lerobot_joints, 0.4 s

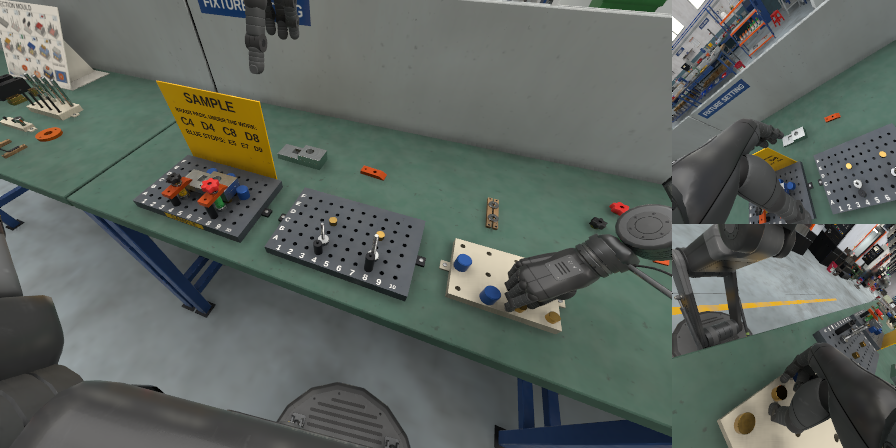R joints 89 69 -107 100 125 -68 -92, 353 -296 34, 0 0 -100, -34 94 0, 17, tips 15 24 124, 15 70 125, 6 43 74, -10 40 66, -21 39 59. L joints 120 42 -72 103 87 -104 60, 429 165 429, 0 0 -100, -100 0 0, 96, tips 15 12 123, 21 -106 124, 4 -106 125, -13 -107 122, -28 -104 102. Torso joints 337. Base. Head 12 50. Camera 74 15 543, 62 13 -77, 20 -98 0
{"right_j1.pos": 89.0, "right_j2.pos": 69.3, "right_j3.pos": -107.3, "right_j4.pos": 100.3, "right_j5.pos": 125.2, "right_j6.pos": -68.0, "right_j7.pos": -92.3, "right_grip.pos": 18, "right_thumb_x.pos": 15.2, "right_thumb_y.pos": 24.0, "right_thumb_z.pos": 124.4, "right_index_x.pos": 15.1, "right_index_y.pos": 69.8, "right_index_z.pos": 125.3, "right_middle_x.pos": 5.9, "right_middle_y.pos": 42.9, "right_middle_z.pos": 73.7, "right_ring_x.pos": -10.2, "right_ring_y.pos": 39.9, "right_ring_z.pos": 65.9, "right_little_x.pos": -21.2, "right_little_y.pos": 39.0, "right_little_z.pos": 59.5, "left_j1.pos": 120.5, "left_j2.pos": 41.5, "left_j3.pos": -72.4, "left_j4.pos": 102.8, "left_j5.pos": 87.4, "left_j6.pos": -103.7, "left_j7.pos": 60.2, "left_grip.pos": 100, "left_thumb_x.pos": 15.1, "left_thumb_y.pos": 12.0, "left_thumb_z.pos": 123.1, "left_index_x.pos": 21.1, "left_index_y.pos": -105.7, "left_index_z.pos": 124.2, "left_middle_x.pos": 4.0, "left_middle_y.pos": -106.2, "left_middle_z.pos": 125.3, "left_ring_x.pos": -12.5, "left_ring_y.pos": -106.9, "left_ring_z.pos": 121.5, "left_little_x.pos": -28.1, "left_little_y.pos": -104.4, "left_little_z.pos": 102.2, "t1.pos": 336.5, "forward.pos": 0.0, "left.pos": 0.0, "turn_left.pos": 0.0, "pan.pos": 11.8, "tilt.pos": 49.8}

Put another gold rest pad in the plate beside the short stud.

{"right_j1.pos": 89.0, "right_j2.pos": 69.4, "right_j3.pos": -107.3, "right_j4.pos": 100.4, "right_j5.pos": 125.2, "right_j6.pos": -68.1, "right_j7.pos": -92.3, "right_grip.pos": 10, "right_thumb_x.pos": 15.3, "right_thumb_y.pos": 30.1, "right_thumb_z.pos": 124.4, "right_index_x.pos": 15.2, "right_index_y.pos": 63.6, "right_index_z.pos": 125.5, "right_middle_x.pos": 5.8, "right_middle_y.pos": 43.2, "right_middle_z.pos": 73.6, "right_ring_x.pos": -10.3, "right_ring_y.pos": 40.1, "right_ring_z.pos": 65.6, "right_little_x.pos": -21.5, "right_little_y.pos": 39.2, "right_little_z.pos": 58.9, "left_j1.pos": 120.5, "left_j2.pos": 41.5, "left_j3.pos": -72.4, "left_j4.pos": 102.8, "left_j5.pos": 87.4, "left_j6.pos": -103.8, "left_j7.pos": 60.2, "left_grip.pos": 100, "left_thumb_x.pos": 15.1, "left_thumb_y.pos": 12.0, "left_thumb_z.pos": 123.1, "left_index_x.pos": 21.1, "left_index_y.pos": -105.7, "left_index_z.pos": 124.2, "left_middle_x.pos": 4.0, "left_middle_y.pos": -106.2, "left_middle_z.pos": 125.3, "left_ring_x.pos": -12.5, "left_ring_y.pos": -106.9, "left_ring_z.pos": 121.5, "left_little_x.pos": -28.1, "left_little_y.pos": -104.4, "left_little_z.pos": 102.2, "t1.pos": 336.5, "forward.pos": 0.1, "left.pos": 0.0, "turn_left.pos": 0.0, "pan.pos": 11.6, "tilt.pos": 49.8}
